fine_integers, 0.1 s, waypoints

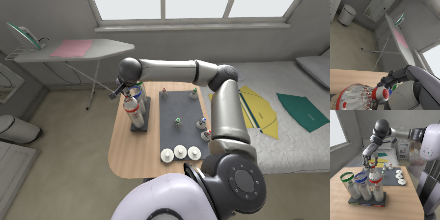R 499 22 340, 0 1 -100, 92 39 0, 22, tips 13 19 105, 20 53 105, 5 54 105, -9 34 54. Base. Head -21 57. Camera 116 -26 733, 50 -19 -84, -36 -93 0
49892,2199,34005,-17294,-26183,-61,2192,1275,1887,10455,2005,5289,10536,494,5389,10499,-859,3384,5362,0,0,0,-3630,10025

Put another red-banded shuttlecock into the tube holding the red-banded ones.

49518,2341,33805,-17288,-26188,-49,1778,1298,2148,10354,1981,5159,10503,491,5311,10475,-860,3384,5353,43,48,8,-3549,9996
